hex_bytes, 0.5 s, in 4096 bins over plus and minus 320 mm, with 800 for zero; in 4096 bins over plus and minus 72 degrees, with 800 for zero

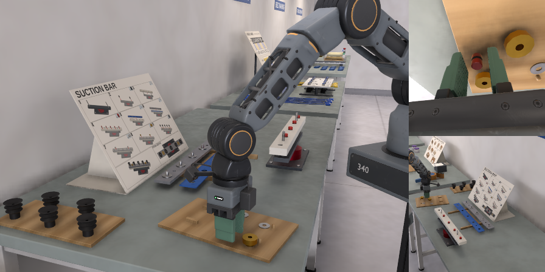R 50 385 696, 0 100 0, 49 0 87, 30. Base. Camera 416, 0 27 96, 100 0 0

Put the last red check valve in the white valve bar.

800800800800800800FFF800800800
